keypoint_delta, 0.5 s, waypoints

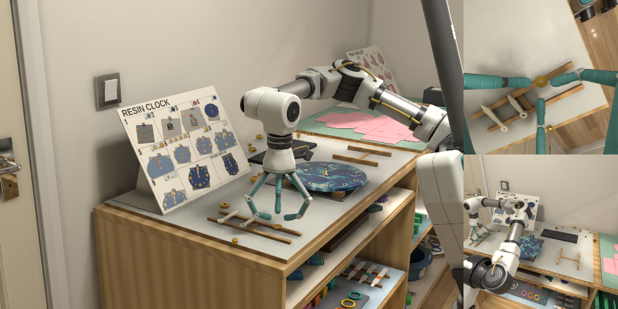R 111 565 1211, 0 100 0, -9 0 -100, 35, tips 0 -24 167, 21 12 167, -21 12 167. Base. Camera 1418, 0 30 95, 100 0 0

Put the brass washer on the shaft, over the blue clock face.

R501525501499500503498500494t500500500i500500500m500500500 B500500500
